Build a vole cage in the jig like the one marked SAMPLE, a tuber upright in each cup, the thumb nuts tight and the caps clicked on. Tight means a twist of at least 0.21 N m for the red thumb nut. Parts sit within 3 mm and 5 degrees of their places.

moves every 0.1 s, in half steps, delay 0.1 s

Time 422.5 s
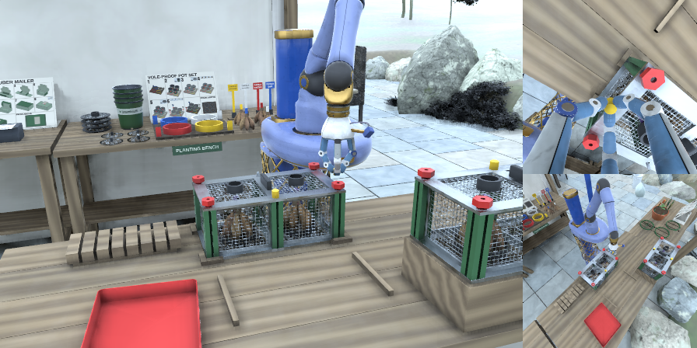C519 R546601552501600499407500464010t500488645i512506645m488506645e562481608

R392468522
R392470522
R390474523
R390478523
R392492522
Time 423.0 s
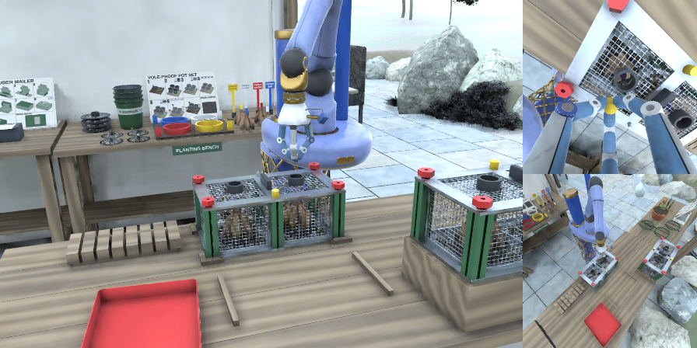C519 R518593558501600499407500464010t500488645i512506645m488506644e550478611

R398506522
R423526515
R455540510
R482530504
hold
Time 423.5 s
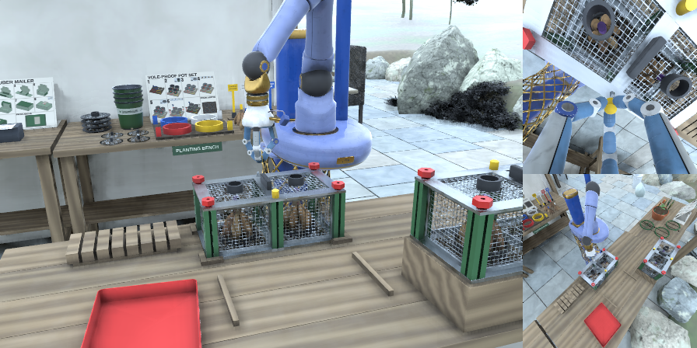C519 R496597563500600500407500464010t500488645i512506645m489506644e541481604

R500500500
hold
Rm530486477
hold
hold
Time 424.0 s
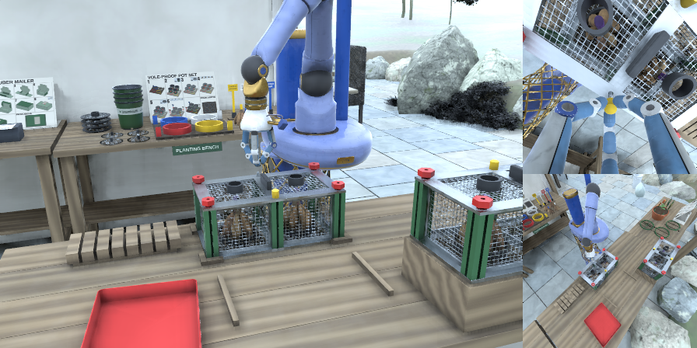C519 R495598563500600500407500464010t500488645i512506645m489506644e541482603

hold
R500512500498500498500
R500524502498500496500
R498524502
R498518500
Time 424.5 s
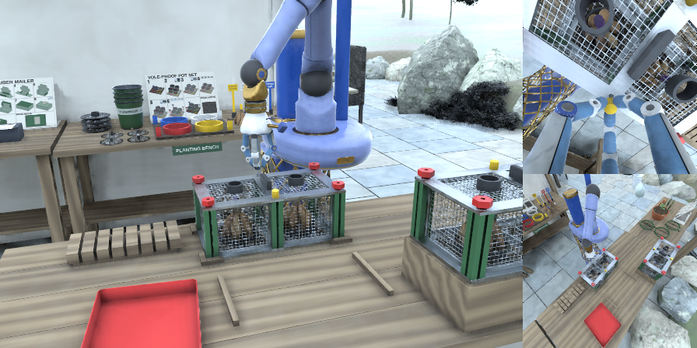C519 R495601563501600499407501464010t500488645i513506645m489506644e540482602

R500516500
R502514500
R500508500
hold
hold
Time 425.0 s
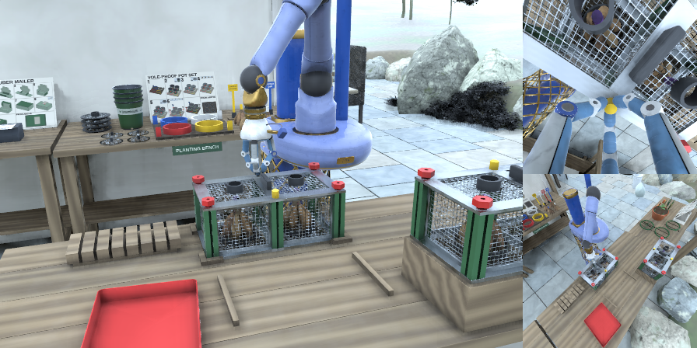C519 R495604563501600499407501464010t500488645i513506645m489506644e539484599

R500506500
R500514500
R500516500
R500514500
hold
R500512498500500498500i469483475m529483477
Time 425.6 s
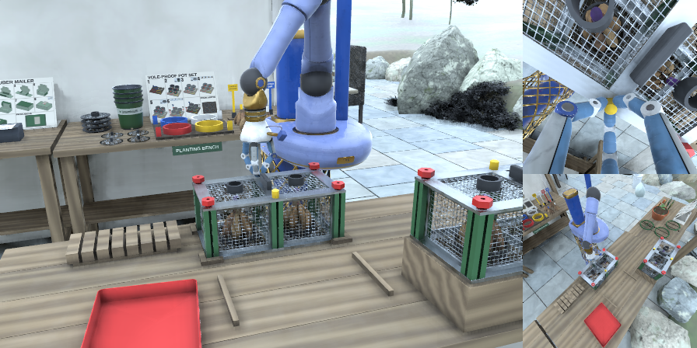C519 R495606563501600499407501464010t500488644i513506645m489506644e538485598

hold
R500512498500500500500
hold
hold
R500504500
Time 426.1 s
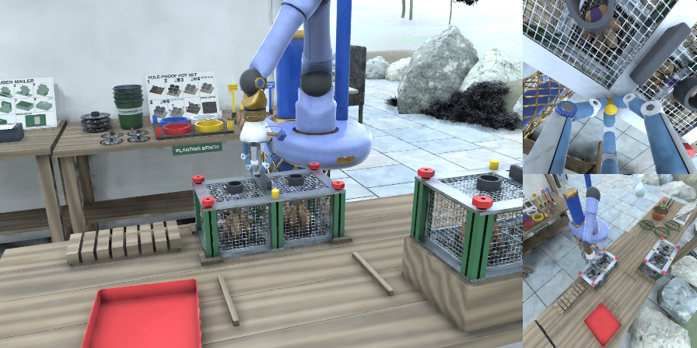C519 R495606563502600498407501465009t500488644i512506645m489505644e538485598

R502496500
hold
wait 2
R500498500
hold
hold
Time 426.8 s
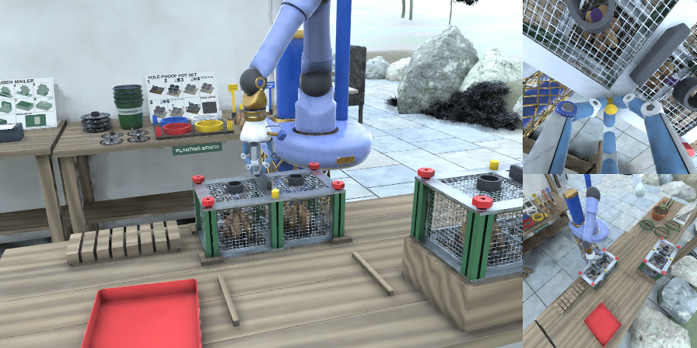C519 R495606563502600498407501464010t500488644i512507645m488506644e538484599

Rt500512494i483490490m517491490
Rt500501500i499500500m501500500
Rt500499500i501500500m499500500
Rt500499499i501501499m499500499
Rt500498499i501500499m499500499
Rt500498499i501501499m498501499
Rt500492501i506504501m493504501
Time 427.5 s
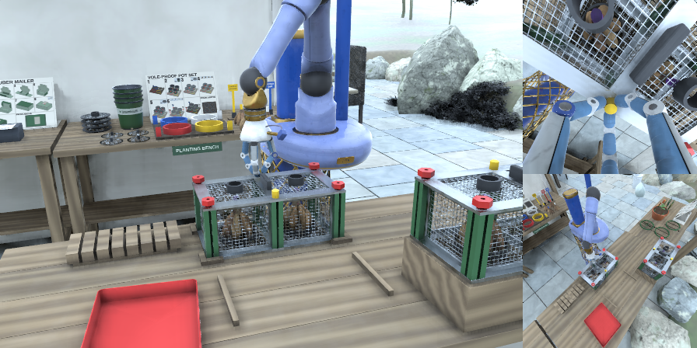C519 R495606563502600498407501464016t500485645i515508645m486507645e538484599

Rt500492502i507505501m492505502
Rt500493502i505504501m494504502
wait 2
Rt500499500
hold
Rt500499500
hold
R500488500
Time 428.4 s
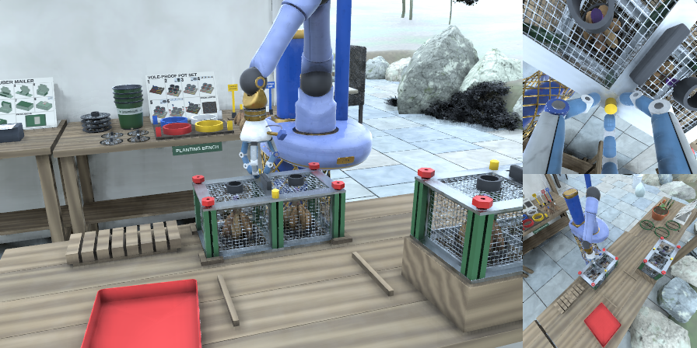C519 R495606563502600498407501465033t500475646i521513646m479512646e538484599

R500466500
R500448500t500494500i506503500m495503500
R500438500t500489500i510506500m490506500
R500430500t500484500i514508500m486509500
R498420500t500483500i516509500m484510500
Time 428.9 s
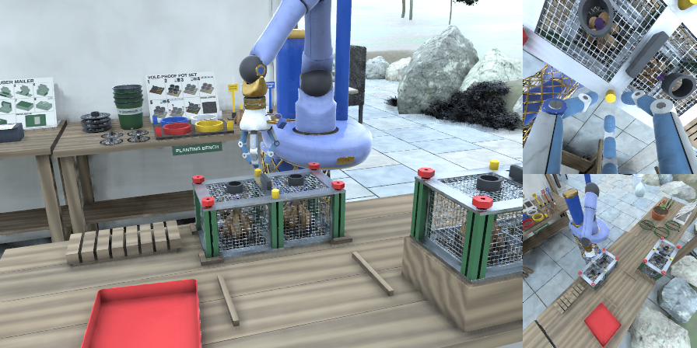C519 R495596563502600498407501464043t500470646i525515646m475514646e540480605

R498420502t500482500i517509500m483510500
R500432502t500483500i516509500m484509500
R500456500t500488500
R500480498
hold
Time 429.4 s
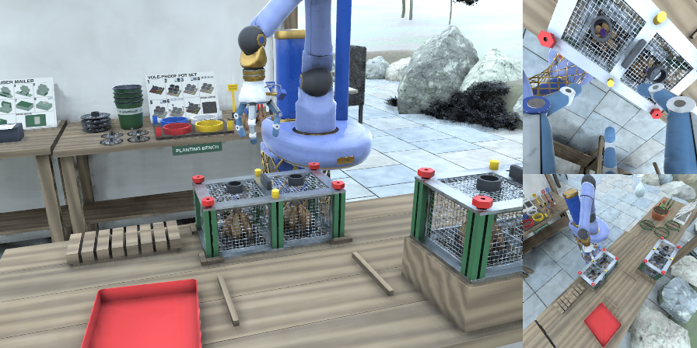C519 R495579563502600498407501464094t500444647i548527647m452528647e542475616

hold
hold
hold
hold
hold
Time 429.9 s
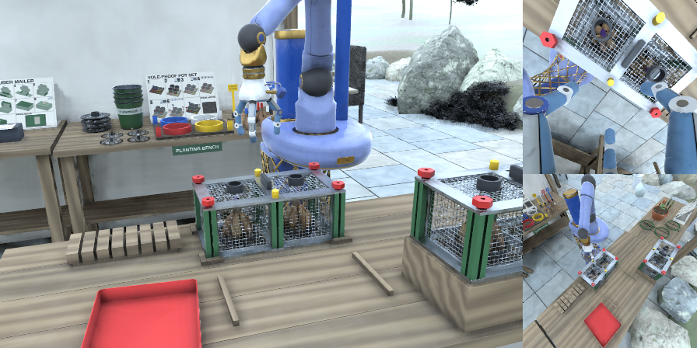C519 R495578563502600498407501464099t500442647i550529647m450529647e542475616

hold
hold
hold
hold
hold
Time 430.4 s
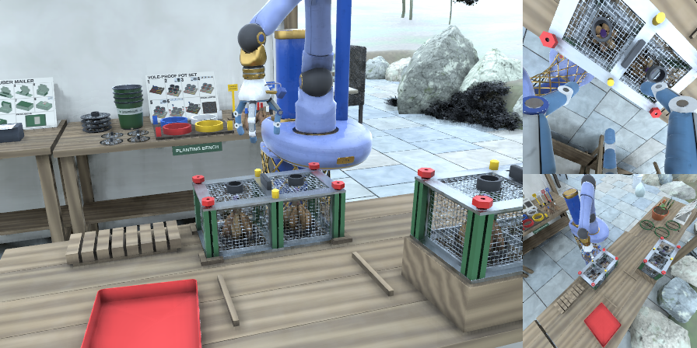C519 R495578563502600498407501464099t500442647i550529647m450529647e542475616

done
